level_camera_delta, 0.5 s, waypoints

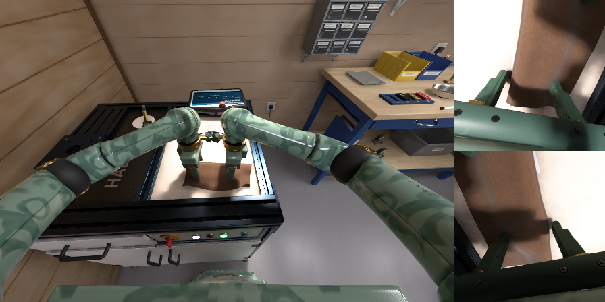R 15 464 325, -6 100 -1, 3 1 100, 69. L -108 464 327, 5 100 0, -2 0 -100, 70. Base. Head 0 49. Camera 1387, 0 75 66, 100 0 0

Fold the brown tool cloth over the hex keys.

R499508501500500500500 L500509500500500500500 B500500500 E500500
